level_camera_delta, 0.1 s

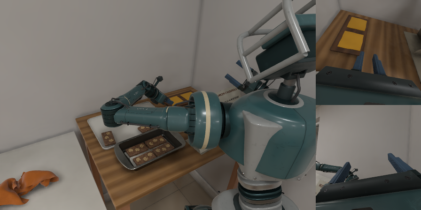R 358 356 889, -77 -45 45, 61 -28 75, 110. L 79 599 1000, 69 60 41, 51 0 -86, 26. Base. Camera 678, 1 53 85, 100 -2 0

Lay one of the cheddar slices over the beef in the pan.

R500500500500500500500 L508504550501499500500 B500500500
